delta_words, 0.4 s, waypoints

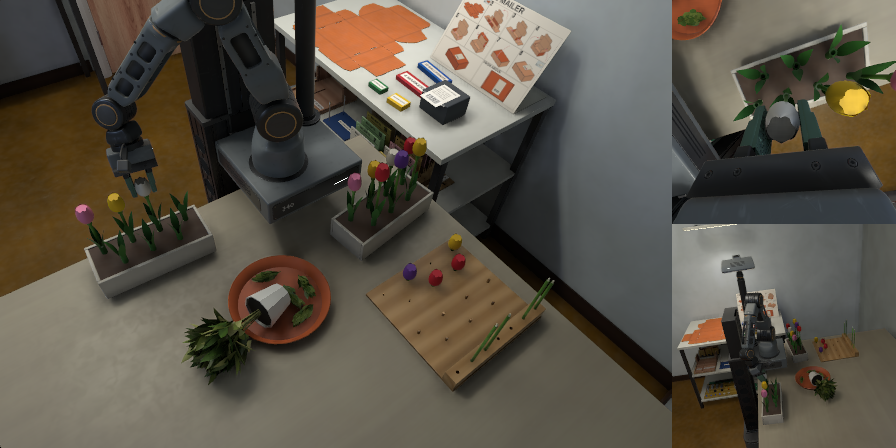R -414 839 790, 17 93 -34, -90 1 -44, 34. Base. Camera 1058, 4 77 64, 100 -5 0

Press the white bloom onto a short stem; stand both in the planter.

R down 17 tipaway 1 open 13 B500500500
